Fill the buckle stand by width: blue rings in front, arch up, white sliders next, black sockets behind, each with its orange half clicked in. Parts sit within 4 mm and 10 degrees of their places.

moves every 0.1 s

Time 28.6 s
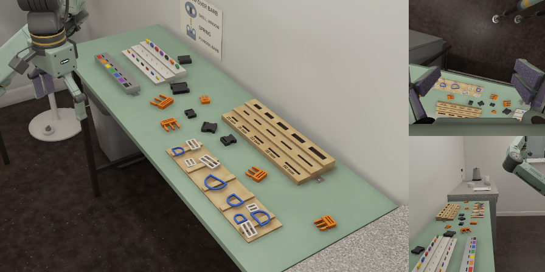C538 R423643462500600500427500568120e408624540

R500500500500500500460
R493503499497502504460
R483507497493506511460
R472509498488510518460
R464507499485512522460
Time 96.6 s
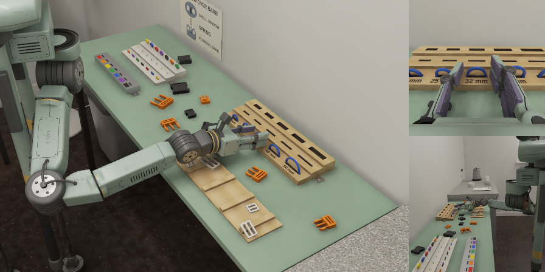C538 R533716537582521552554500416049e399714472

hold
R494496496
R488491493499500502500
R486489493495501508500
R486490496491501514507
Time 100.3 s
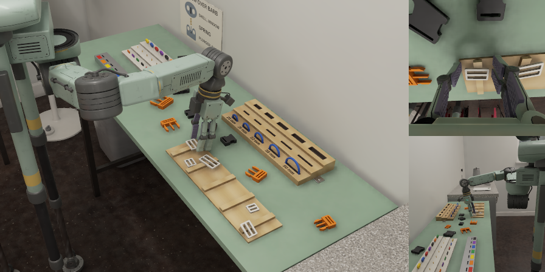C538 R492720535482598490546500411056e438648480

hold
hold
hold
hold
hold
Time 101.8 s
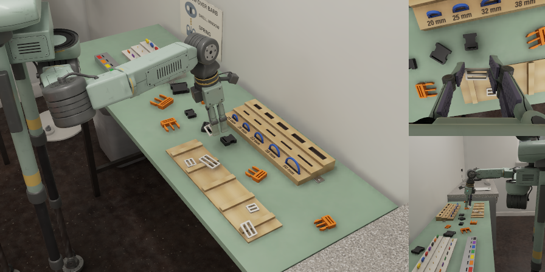C538 R504704534517598507537500407044e423647473

R544489494509504474500
R545492494509502475500
R546494493509500474500
R546497494509498474500
R546500494509497474500
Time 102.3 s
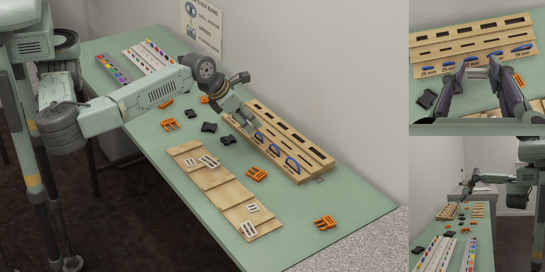C538 R529699531560577522535500406044e417661468

R544503494510495475500
R541506495510493475500
R537508496510492476500
R531510497510492479500
R524512497509492481500
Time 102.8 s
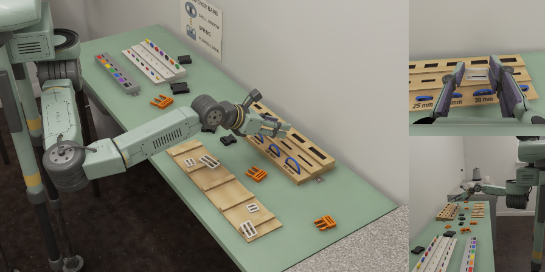C538 R548702528580543542547500411044e416688467

R518514498508493484500
R512514499508495486500
R507513500506496490500
R503510500504498493500
R501506500502499496500
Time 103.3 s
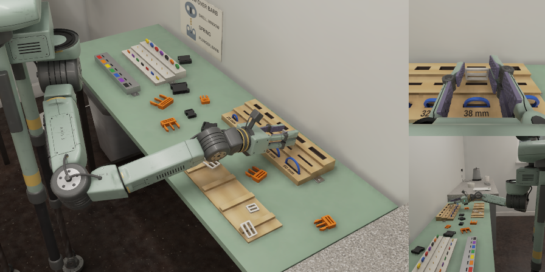C538 R552708528583522552553500415044e415710473

hold
hold
hold
R500502501
R500503501
R500504500
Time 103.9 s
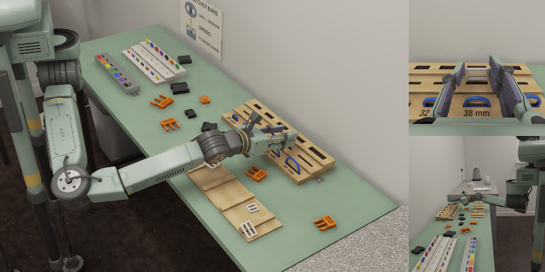C538 R552709528583521552553500415044e415712474

R500505500
R500505500
R500505500
R500504500
R500504500
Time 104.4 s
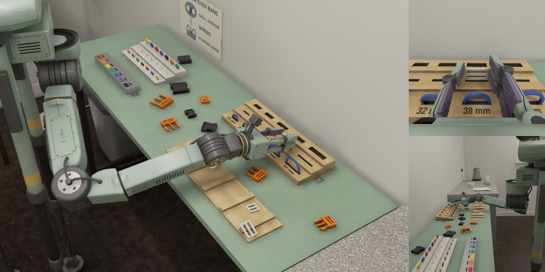C538 R552711528583521552553500415044e415713475

R500503500
R500503500
R500503500
R500503499
R500503499
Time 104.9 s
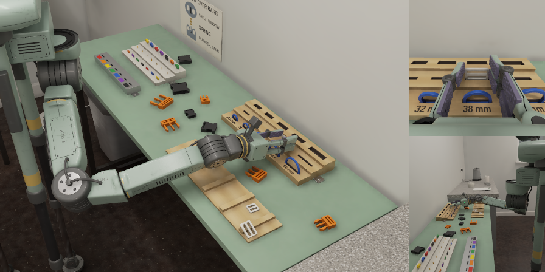C538 R552713528583521552553500415044e415714475

R500503500
hold
R500501500
hold
hold
R500500500500500500510
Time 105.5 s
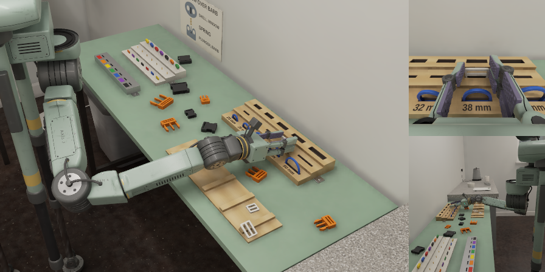C538 R552714528583521552553500415044e415715475

hold
hold
hold
hold
hold
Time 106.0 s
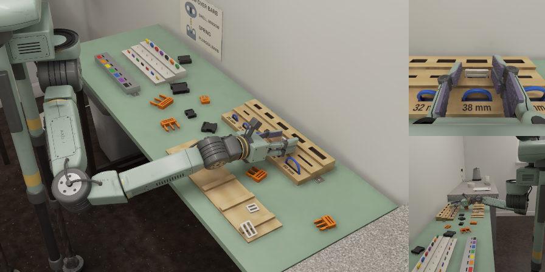C538 R552714528583521552553500415054e415715475

R494495496500500501500
R488488493499500502514
R485481492495499508500
R485477495491498514500
R481477494488497519500
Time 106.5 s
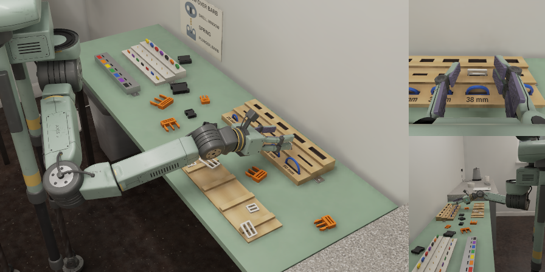C538 R547707525580533551554500416064e412703470

R476481495486496521500
R472486495485496522500
R470490495484496523500
R469494495484497523500
R469496495485497522500
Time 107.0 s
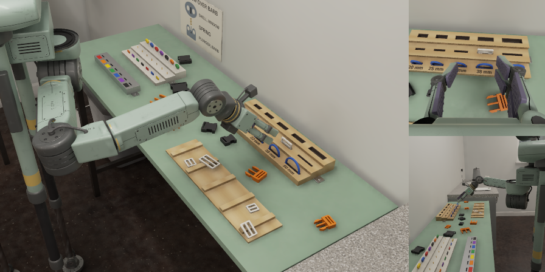C538 R533700522557571541559499419068e414672466

R468500495485496522500
R467502495484496522500
R468505495484496521500
R468507496483496522500
R470509495483496522500
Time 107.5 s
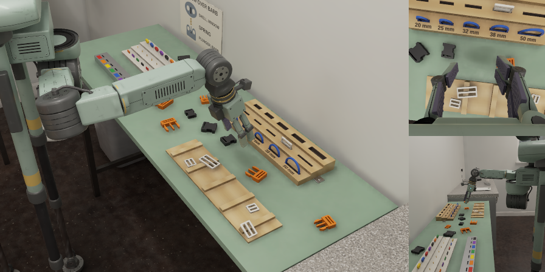C538 R516702519524595519563500423068e420651471

R472511496483497521500
R476513496484497519500e525490513
R480514496485497517500e526499511
R486516497487497515500e525501511
R490515498489498513500
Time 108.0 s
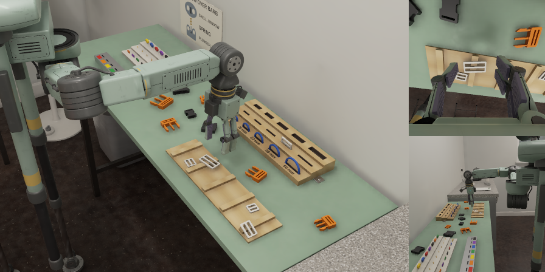C538 R506707517495600495567500426068e431645477

R494514499492498510500
R497511499494499507500
R499507500
hold
hold
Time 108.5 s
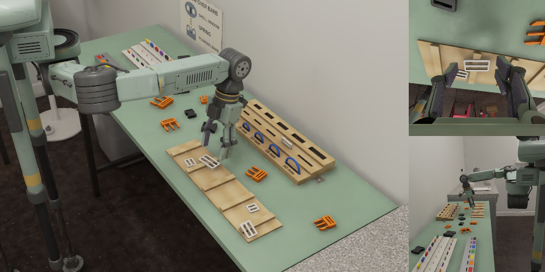C538 R503712517482597484568500427068e437645481

hold
R500508500
R500515501
R500518501
R500514501
R500509500
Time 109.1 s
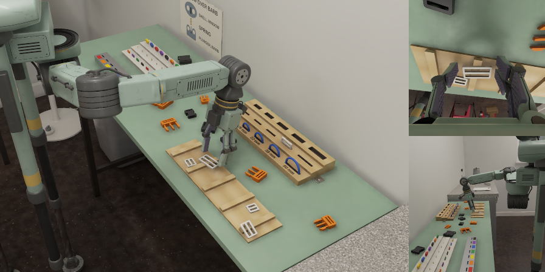C538 R503719517482597484568500427068e438648480

R500505500
hold
R500501500
hold
R500500500500500500480
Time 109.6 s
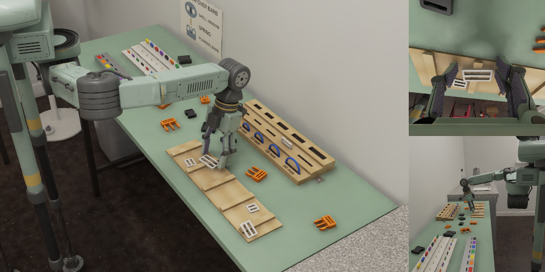C538 R503720517482597484568500427068e438648480

hold
hold
hold
hold
hold
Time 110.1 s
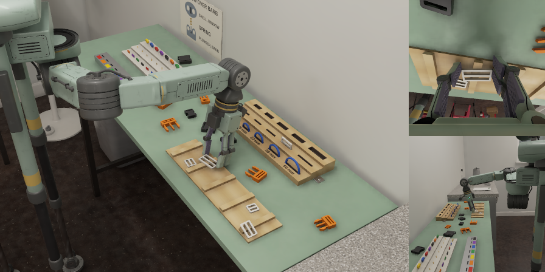C538 R503720517482597484568500427056e438648480

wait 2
R501491500501500499500
R502482500503500497500
R506474499507501492500
R511472499511502488500
R521473498514503484500
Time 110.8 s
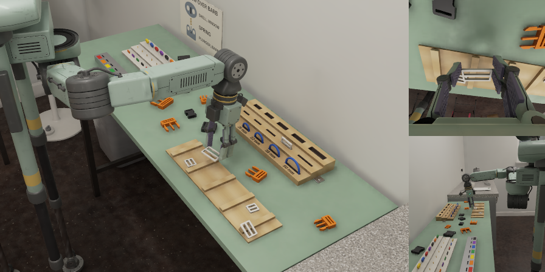C538 R506711517492599492568500426056e432646478

R529476498516503482500
R535481497517503481500
R539485496517503480500
R542489495517503479500
R544491495517503479500
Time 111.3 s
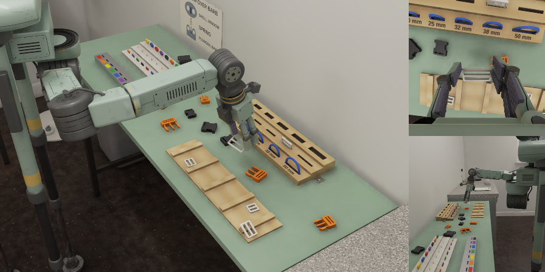C538 R524701516525595521564500423056e425657471

R544494494516504479500
R546497494516504478500
R545499495516504478500
R544502495516504478500
R542504495515504478500
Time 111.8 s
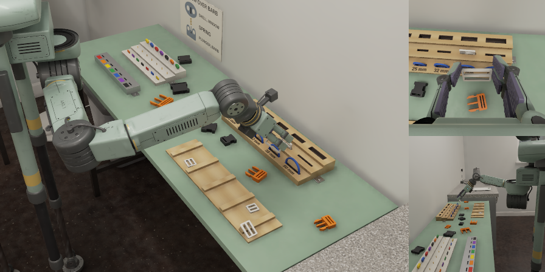C538 R546699513557570542559501419056e425677469

R539507496514503478500
R533510497513503480500
R526512498512503482500
R518513498510503484500
R512513499508502487500
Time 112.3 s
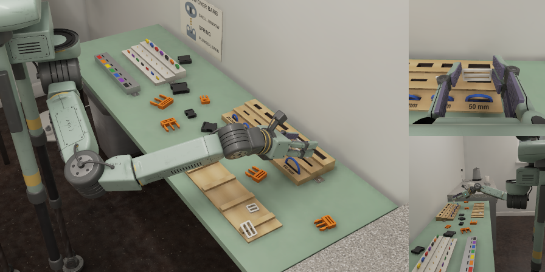C538 R561704511578537551555500416056e426702474

R507512500507502490500
R504511500505501493500
R501507500503501496500
hold
hold
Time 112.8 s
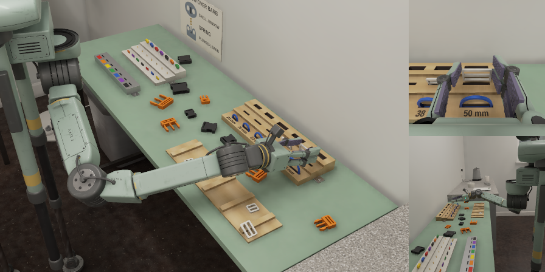C538 R563708511582524552553501415056e425713478

hold
R500501501
R500502501
R500504501
R500504501
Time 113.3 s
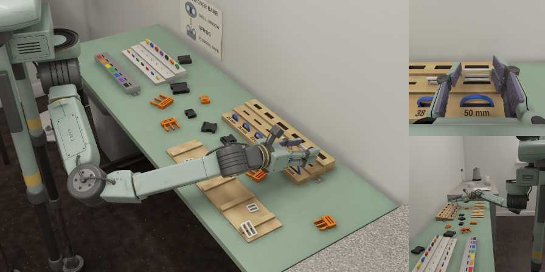C538 R563709511582524552553501415056e425713478

R500504501
R500504500
R500504500
R500504500
R500503500
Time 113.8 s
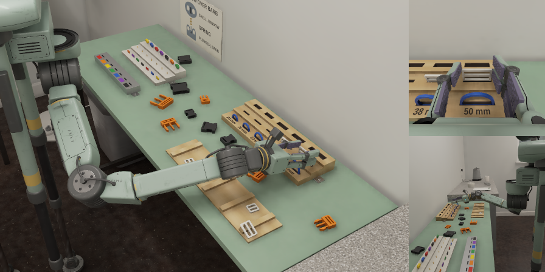C538 R563711511582524552553501415056e424714478

R500503500
R500503500
R500504500
R500505500
R500505500
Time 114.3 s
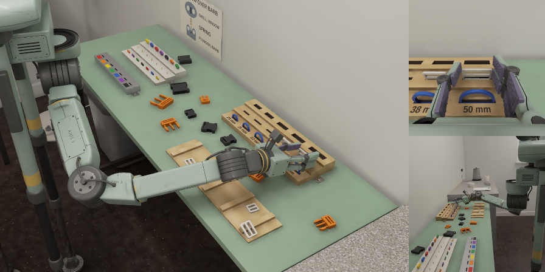C538 R563713511582524552553501415056e424715479

R500504500
hold
hold
hold
R500500500500500500510
hold
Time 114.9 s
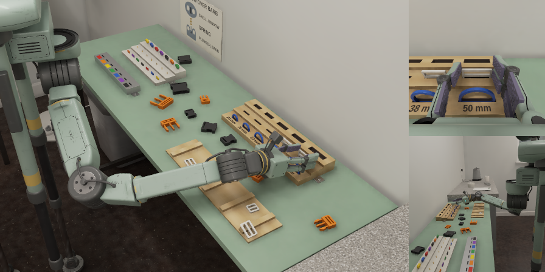C538 R563714511582524552553501415057e424716479

hold
hold
hold
hold
R494495497499499500500
R488489493499498501500
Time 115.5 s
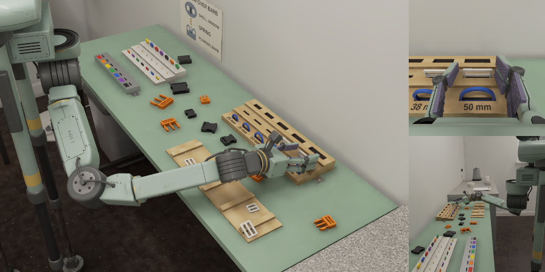C538 R562713510582525552554500416066e424716479

R487482490496494505500
R489479491493488509472
R489480491491483512500
R485482487489481513500
R483485484487480512500
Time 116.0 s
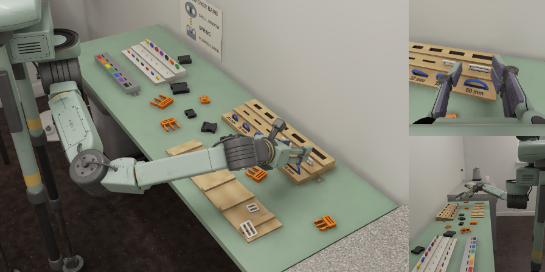C538 R555703504561546565573500431049e429700474

R482489482486481512500
R482493480486481511500
R481495479485480510500
R481498479484480509500
R481499479483481508500
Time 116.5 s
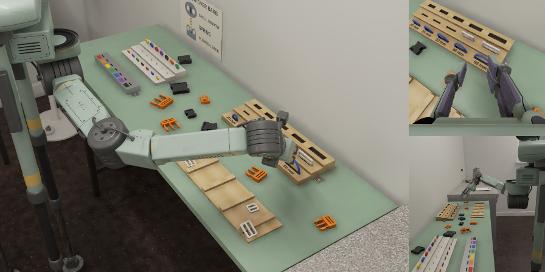C538 R545700494528571565592500460038e442679478

R480501477483481507500
R480503476482480506500
R481505477482480504500
R482506477481480503500
R482508477481481502500
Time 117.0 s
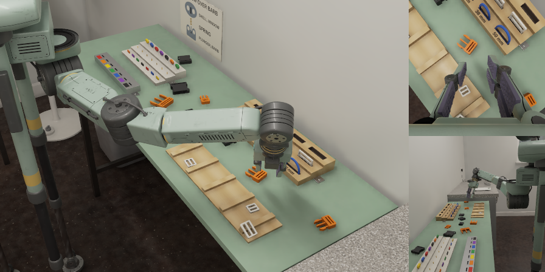C538 R536701483503589545600499494038e450667484

R483509479481481501500
R484511479481480500500
R486512481482480498500
R488513483483482497500
R490514487485484497500
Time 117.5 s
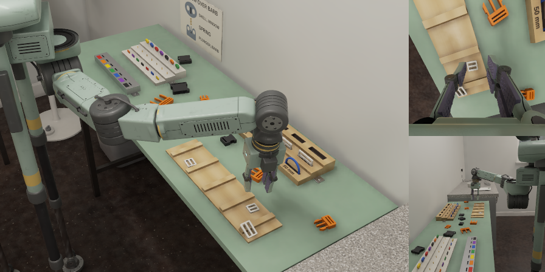C538 R528707473496599515596500527038e444664480

R494514491488487497500
R496514494490488496500
R498511496493491497500
R499509498495493498500
R500505499
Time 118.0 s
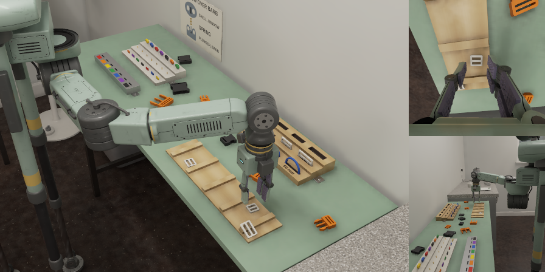C538 R527713471499600500590500543038e438665476

R500502500499499499500
hold
hold
R500508500
R499516500
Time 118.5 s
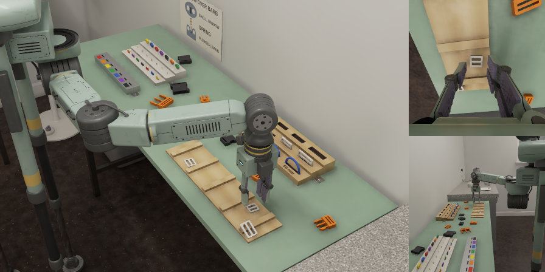C538 R527715471500600500590500543038e437665475

R499518500
R499513500
R500509500
R500506499
hold
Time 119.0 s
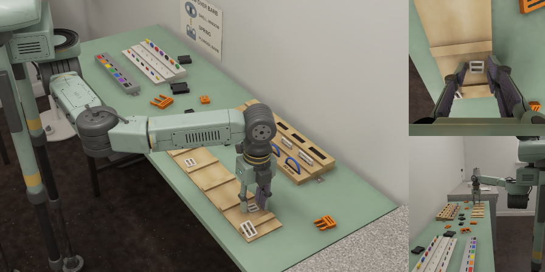C538 R527721470500600500590500543038e437668475

hold
R500500500500500500480
hold
hold
hold
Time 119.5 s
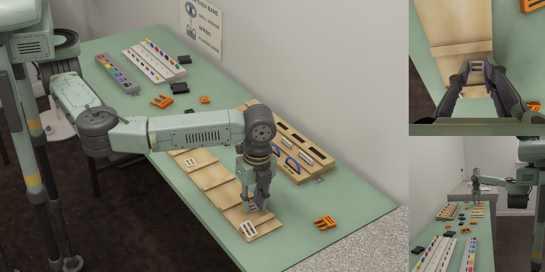C538 R527721470500600500590500543027e437668475

hold
hold
hold
hold
R500493500500502500500
R500488501500505500500
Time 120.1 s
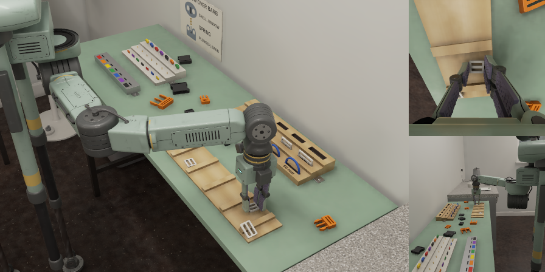C538 R527719470500600500591500541026e437668475

R499487501500512500500
R497492501500518500500
R495494502500523500500
R494495503500526500500
R494496504500527501500
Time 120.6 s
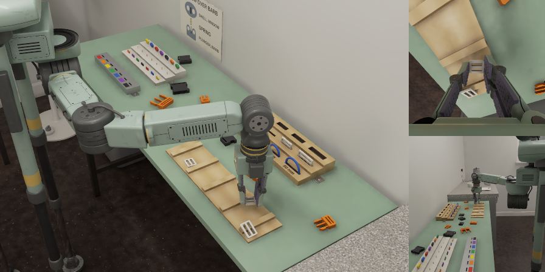C538 R525715471500600500599500511026e435665474

R493498504501527501500
R492498505501528500500
R492499504500527500500
R492499504500527500500
R492500504500527500500
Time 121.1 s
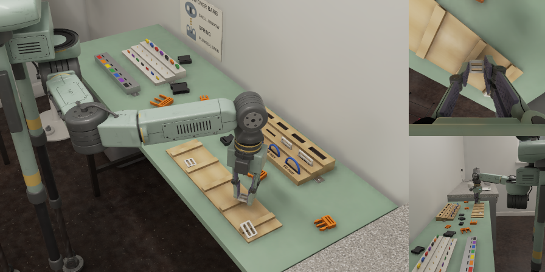C538 R521714474500600500591500459026e431664473

R492501504500528500500
R493501504500527500500
R494502504500525501500
R495503503500524500500
R497504502500520500500
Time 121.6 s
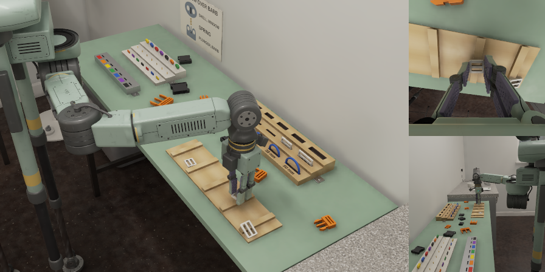C538 R517715475500600500564500423026e428664471

R498504500501516500500
R499507501501510500500
R500509500500505500510
R500507500
hold
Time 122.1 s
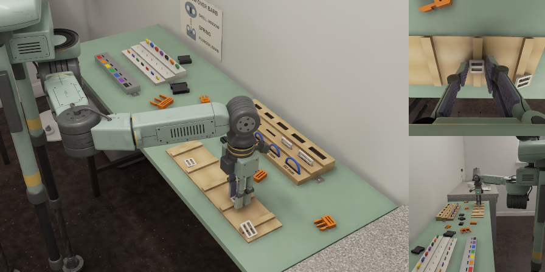C538 R517719476500600500554500416036e427665471

hold
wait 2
R500493500
R501486500499500501500
R504482502497501505500
R507484505495501508500
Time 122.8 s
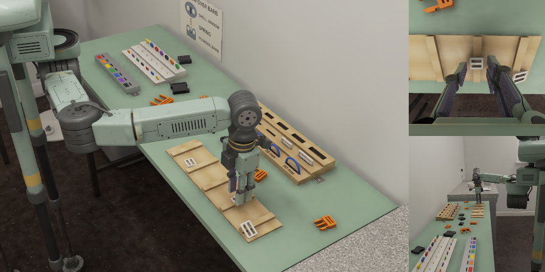C538 R517714476497600499554500416036e430662472

R508489506494500510500
R507495505494500509500
R506499503495500507500e520488514
R504502502496500505500e514488511
R501502500498500503500
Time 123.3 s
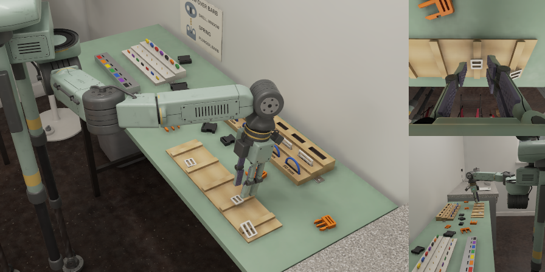C538 R521711478483598490553500415036e441656479

hold
hold
hold
R500508501500499500500
R500516501
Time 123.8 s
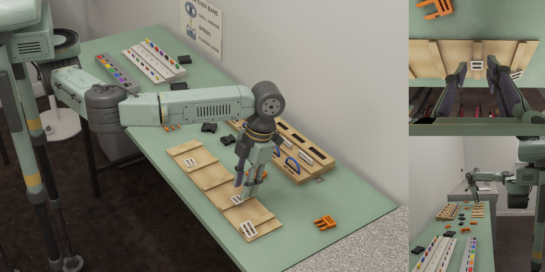C538 R521714478482598489554500416036e441656480

R500518501500499500500
R500513500
R500509500
R500506500
R500503500
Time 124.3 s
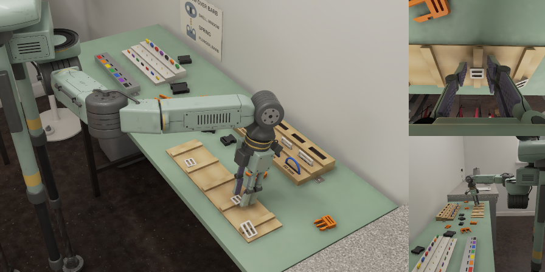C538 R521719478482598489555500416036e441659479

hold
R500500500500500500482
hold
hold
hold
